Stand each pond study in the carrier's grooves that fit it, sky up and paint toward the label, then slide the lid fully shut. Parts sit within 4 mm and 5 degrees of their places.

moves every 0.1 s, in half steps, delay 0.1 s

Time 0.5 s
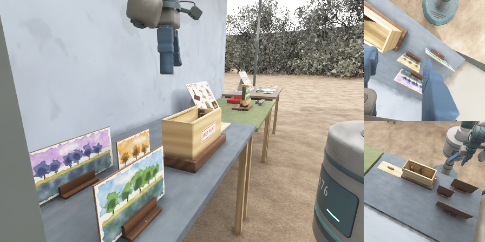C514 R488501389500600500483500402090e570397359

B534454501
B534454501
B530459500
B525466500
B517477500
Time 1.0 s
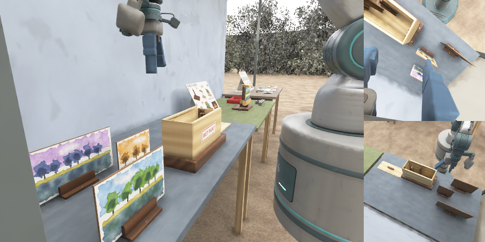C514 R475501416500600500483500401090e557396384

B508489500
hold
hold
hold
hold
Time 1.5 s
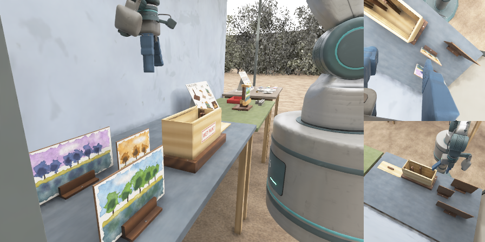C514 R473501420500600500483500401090e554396391

hold
hold
hold
E507503
E529511
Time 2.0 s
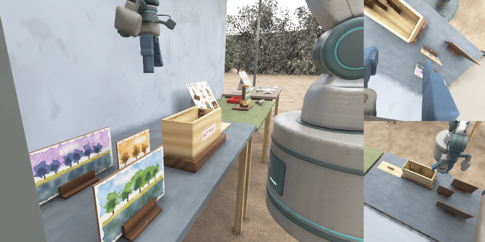C514 R473501420500600500483500401090e554396391

E559522
E582531
E586532
E566524
hold
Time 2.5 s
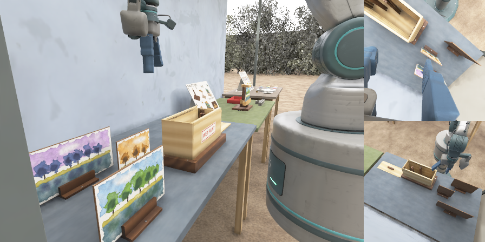C514 R473501420500600500483500401090e554396391

hold
hold
hold
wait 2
R500500498500502500460
R489508494500512500460
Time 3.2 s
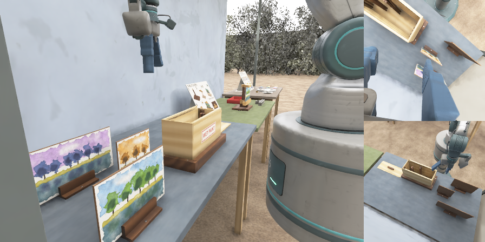C514 R473501420500600500483500401090e554396391

R473518489500526500460
R451530480500546500500
R434542473500562500460
R425550469501570502476
R423552467501572502500
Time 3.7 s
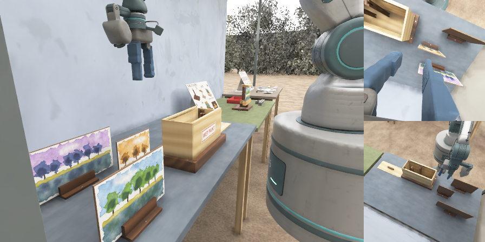C514 R462508416501600500452500412050e544402392

R421552467501574502500
R421552468501576501500
R420552469502576501500
R419552469501576503500
R420552467501576503500
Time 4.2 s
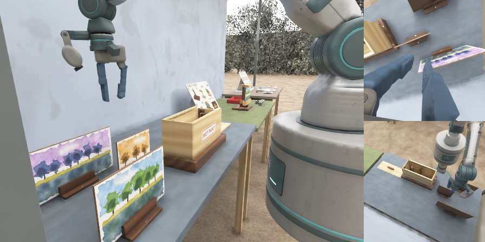C514 R440523408502600500407502464026e524417391

R421552468502574502500
R424550470500572502500
R430546472500566504500
R445534480501552504500
R464522486501536502500
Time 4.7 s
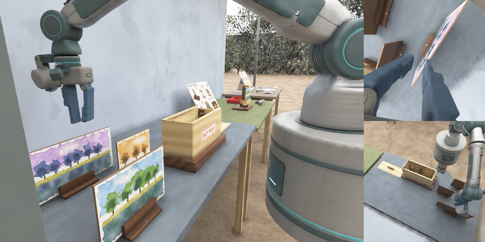C514 R419537400502600500405501531026e507438388

R484508494501518502500
R496500497
hold
R503498501
hold
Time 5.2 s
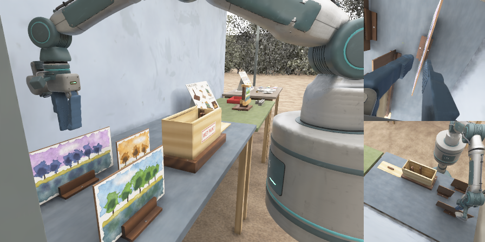C514 R414540398501600500411501546026e503444387

hold
R503496501
R505494502
hold
hold
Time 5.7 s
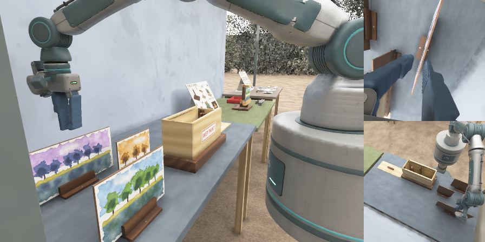C514 R414540398501600500411500546026e503444387

hold
R501512502
R501528502498502501500
R501544502
R501548502
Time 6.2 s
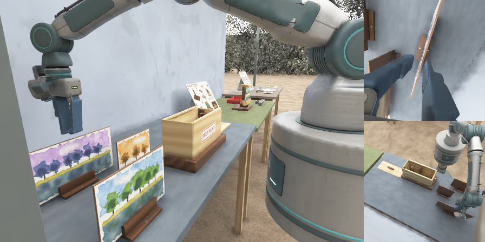C514 R414544398501600500412501547026e502446388

R503542501501500502500
R504528500
R506518499
R508516498
hold
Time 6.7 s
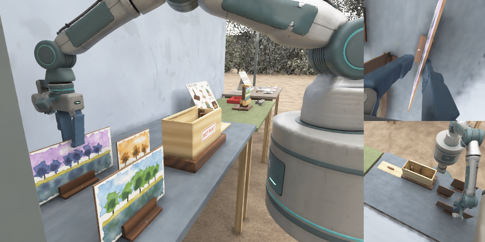C514 R414554398500600500412500547026e501450388

hold
hold
R502498499498500501474
hold
hold
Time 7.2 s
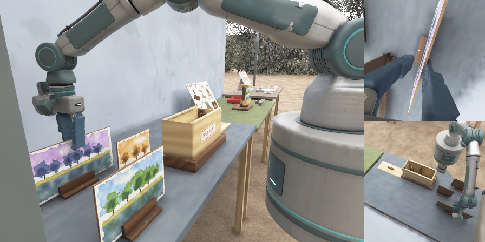C514 R414555398500600499412500547026e501450388

R503496501
hold
hold
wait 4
R504494498
hold
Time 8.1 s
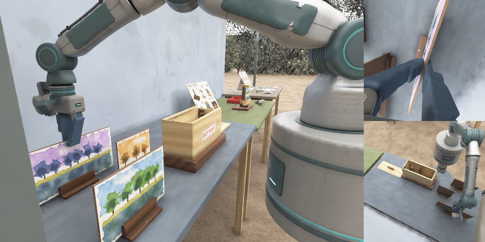C514 R414555398500600499412500547003e501450388

hold
hold
R503480501
R503460501
R503436501
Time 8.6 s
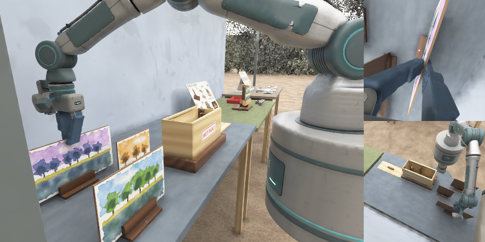C514 R414552398500600499412500547003e501449388

R504420500
R508406502
R510398506
R517398516
R528402523
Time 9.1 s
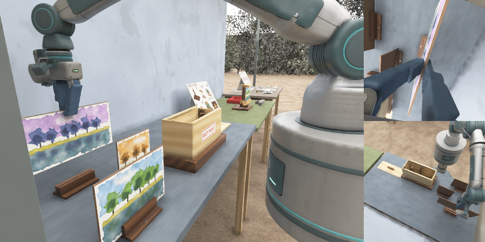C514 R415530399499600499412500547003e506439388

R543410534
R555420543
R564438552
R572454559
R579470562
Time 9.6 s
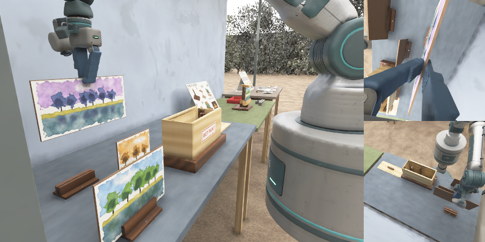C514 R429510410499600499412499547003e518422392

R582480565
R583492567
R583498567
R582500565
R581498563
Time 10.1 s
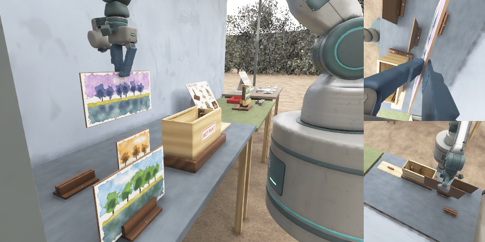C514 R450507428499600499412499547003e534410398

R581500563
R582500565
R582500565
R581500563504500498500
R581500563
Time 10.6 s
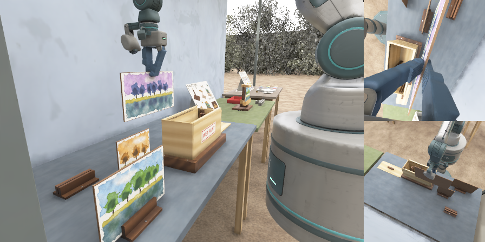C514 R472508446499600499412500547003e546403403

R581500563
R581500563
R581500563
R579500560
R573500556
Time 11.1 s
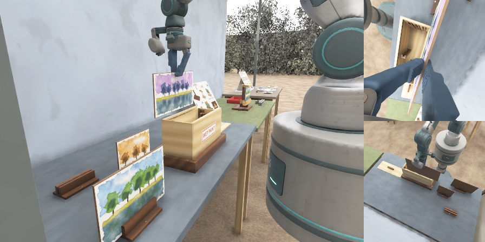C514 R494509464499600500412499547003e556400409

R557498542
R537498528
R520498512
hold
hold
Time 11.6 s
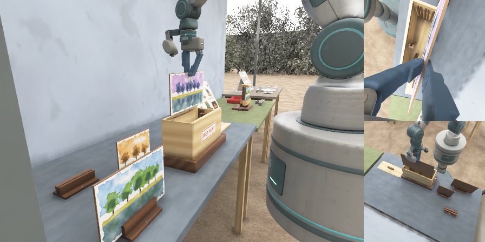C514 R505510473500600500412500547003e561399412

hold
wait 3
R500496496
hold
hold
hold
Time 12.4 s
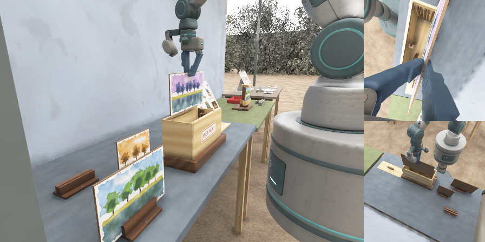C514 R504510473500600501412500547003e561399412

R504506498498500501500
R502514499
R502518499498498501500
R501516497
R502518495501500502500
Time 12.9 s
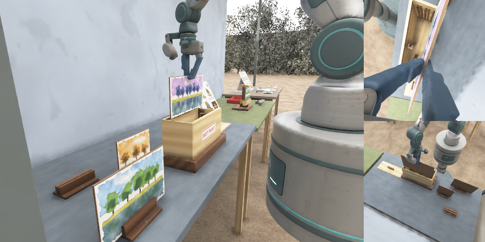C514 R504513473499600499411500546003e560400413

R502520495
R503520496
R501520497
R503522496
R503526496
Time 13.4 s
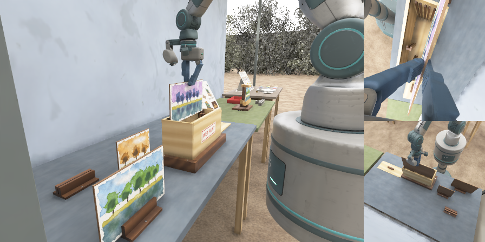C514 R504520473499600499411499546003e559401415

R503544496
R501562497
R501574497
R504578498
R504580498
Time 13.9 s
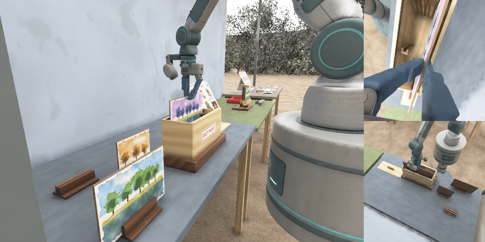C514 R504536473499600499411499546003e553406421

R503578496
R503564496
R503546496
R503528496
R503516496
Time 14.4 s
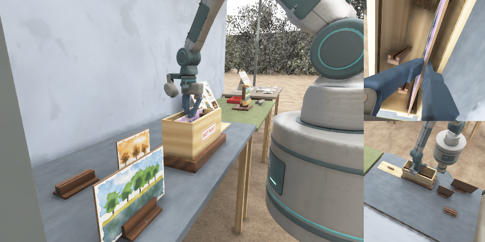C514 R504554473499600500411499546003e546415429

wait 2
R504496498
hold
R504498498500500500510
R501498497500500500503
R499498498
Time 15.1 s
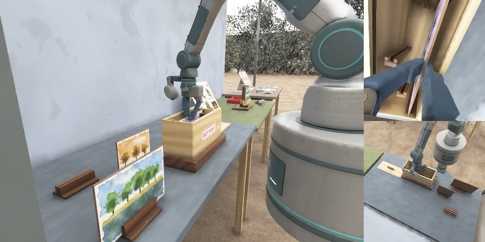C514 R504556473499600500411499546007e545417430

hold
hold
hold
hold
hold
R502478499
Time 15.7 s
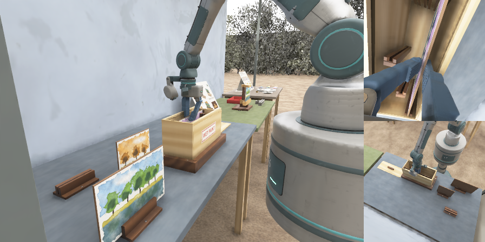C514 R504556473499600500411499546008e545417430

R502456499
R503436496
R500428491500500500518
R490436464
R480454432
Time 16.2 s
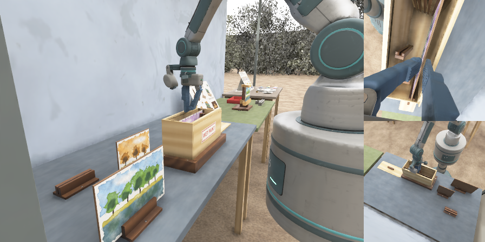C514 R503542472499600500411499546014e549411425

R474476408
R471490398
R470498396
R471500398
R473500397
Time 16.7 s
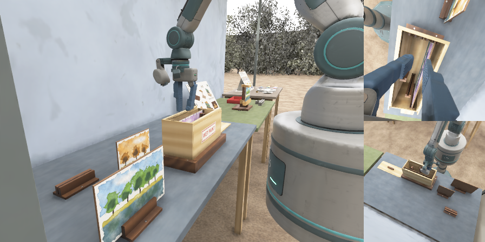C514 R496538447499600500411499546026e549404410

R470498396
R470498396
R470500396
R470500396497500499500
R470500396
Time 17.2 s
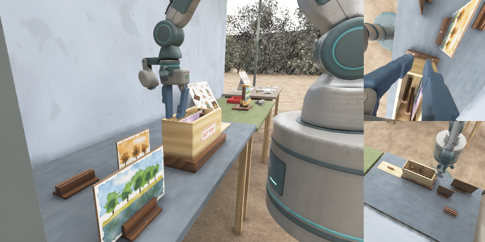C514 R487539419499600500411499546026e546402397

R470500396
R470500396
R468500397
R468500397
R468500397
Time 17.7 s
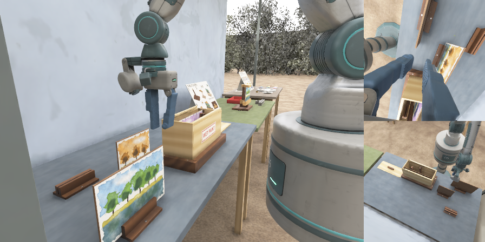C514 R479539391500600500411500546026e541402385

R471500398
R470500400
R471500407
R478500428
R486500451
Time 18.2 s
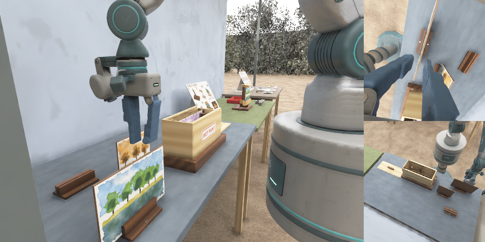C514 R471539365500600500411500546026e536405372

R495500478
R499498494
hold
R501496502500500500500
hold
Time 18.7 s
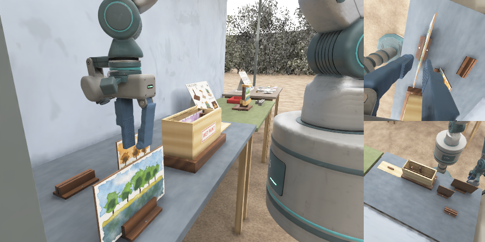C514 R469540360500600499411500546026e535406369

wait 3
R504498503
R503498505
hold
hold
R503498501
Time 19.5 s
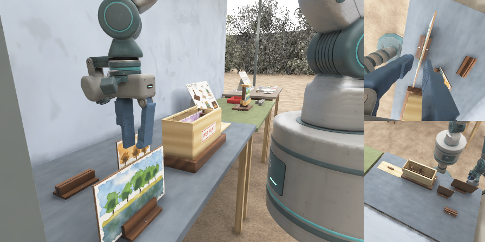C514 R469540361500600500411500546026e535407369

hold
R503506501
R503520501
R504536498
R504548498
R504548498
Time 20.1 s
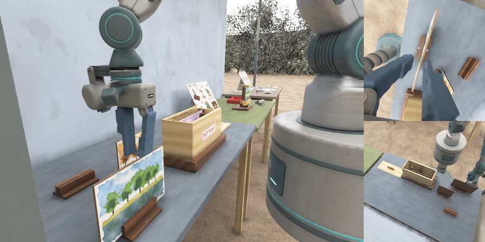C514 R469546360500600500411500546026e532409369

R505538497
R506524499
R508516498
R506510499
hold
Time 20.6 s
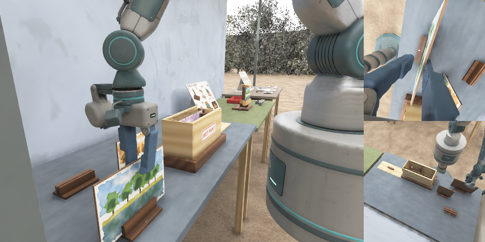C514 R470554360500600500411500546026e526413368

hold
R503498501500500500474
hold
R501498502
hold
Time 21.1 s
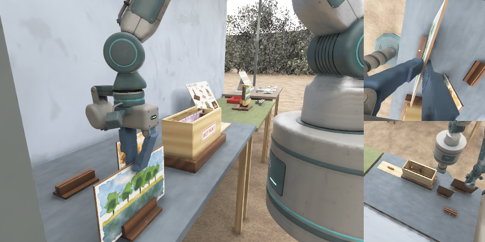C514 R470555360500600500411500546003e526414367

hold
hold
R503480501
R503460501
R503438501
R504422503
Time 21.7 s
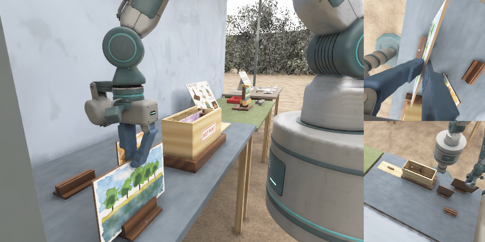C514 R470551360500600500411500546003e528412368

R504406507
R505396513
R508396523
R513400534
R521412552
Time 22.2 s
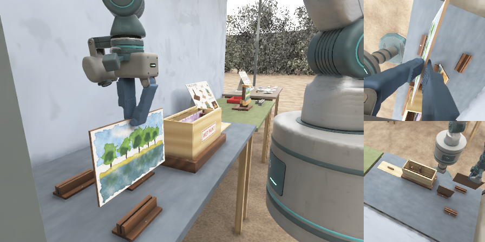C514 R471527362500600500411500546003e543401371

R526424567
R529440582
R532456591
R535474597
R538486598
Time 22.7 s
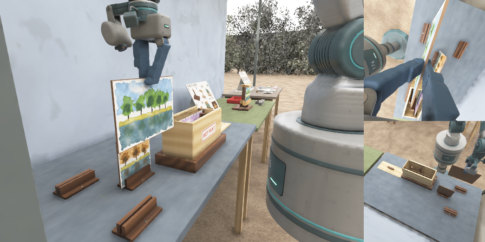C514 R478509381500600499411500546003e558394378

R539494599
R540500601
R540504601
R537504600503500501500
R537504600
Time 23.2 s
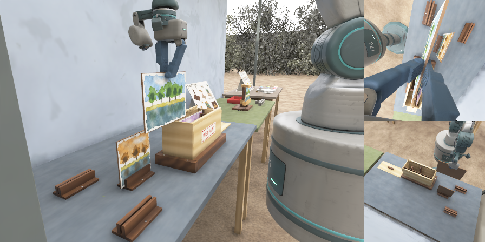C514 R488507407500600499411500546003e565392386

R539504599
R539504599
R537504600
R537504600
R538504598
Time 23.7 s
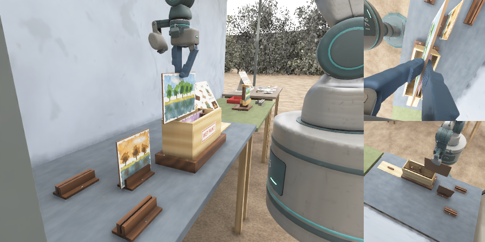C514 R497509434499600499411500546003e566392394

R537504596
R534502591
R527502569
R518500547
R509500522
